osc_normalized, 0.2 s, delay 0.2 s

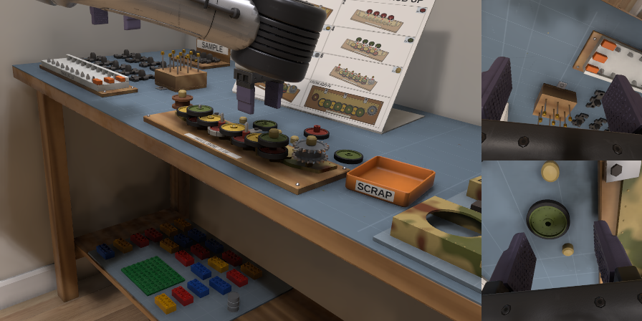R 523 -316 52, 0 0 -100, -98 20 0, 61. L 449 18 181, 0 0 -100, 0 100 0, 94. Base. Camera -296 -889 323, 74 56 -37, 61 -79 4

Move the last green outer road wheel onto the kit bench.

[-0.253, 0.120, 0.059, 0.000, 0.000, 0.000, -0.30, 0.000, 0.000, 0.000, 0.000, 0.000, 0.000, -1.00, 0.000, 0.000, 0.000]
